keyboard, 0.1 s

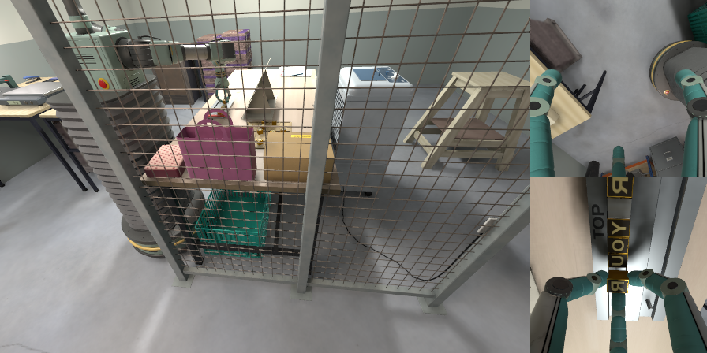R -297 524 1485, 0 100 0, -82 0 57, 20, tips 0 -22 146, 17 10 146, -10 6 142. L -1071 309 1574, 0 100 0, 99 0 -17, 142, tips 0 82 147, 71 -41 147, -71 -41 147. Base. Camera 579, -3 63 78, 100 5 0

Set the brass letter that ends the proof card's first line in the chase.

R> f3 x15
